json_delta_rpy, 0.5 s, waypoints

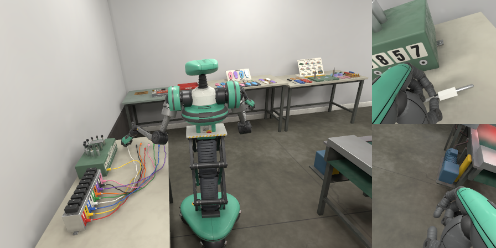R 376 -407 1034, 32 9 -94, -6 -99 -12, 7, tips 18 31 106, 18 63 108, 6 43 74, -10 40 66, -22 39 60. L 209 689 847, 31 11 -94, 35 -94 1, 0, tips 18 -39 105, 19 -54 107, 7 -43 66, -9 -40 59, -21 -40 53. Base. Camera -1492 62 1766, 91 5 -40, 1 -100 -9

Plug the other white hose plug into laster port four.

{"right": {"position": {"x": 0.2, "y": 0.0, "z": -0.2}, "thumb": {"thumb_x": 0.0, "thumb_y": -0.2, "thumb_z": 0.8}, "index": {"index_x": 0.0, "index_y": -0.2, "index_z": 0.0}, "middle": {"middle_x": 0.0, "middle_y": 0.0, "middle_z": 0.1}, "ring": {"ring_x": 0.0, "ring_y": 0.2, "ring_z": -0.7}, "little": {"little_x": 0.2, "little_y": 0.0, "little_z": 0.1}}, "left": {"position": {"x": -0.3, "y": -0.1, "z": 12.4}, "rotation": {"roll": -0.1, "pitch": 0.0, "yaw": -0.1}, "grip": 0.01, "thumb": {"thumb_x": 2.0, "thumb_y": -13.1, "thumb_z": -7.1}, "index": {"index_x": 3.0, "index_y": 13.0, "index_z": -8.0}, "middle": {"middle_x": 0.0, "middle_y": -2.3, "middle_z": -4.1}, "ring": {"ring_x": -0.6, "ring_y": -2.8, "ring_z": -3.1}, "little": {"little_x": -0.1, "little_y": -1.2, "little_z": -2.3}}, "base": {"forward": 0.0, "left": 0.2, "turn_left": 0.0}}
